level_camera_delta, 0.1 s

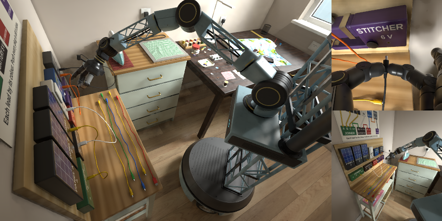R -432 654 720, -58 63 -52, -48 25 84, 4, tips 0 -16 158, 30 94 177, 0 11 161, -30 94 176. Base. Camera 1519, 8 75 66, 99 -10 0

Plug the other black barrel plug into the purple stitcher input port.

R485500494501500499496t500507496i500500500m500489493r500500500 B500500500
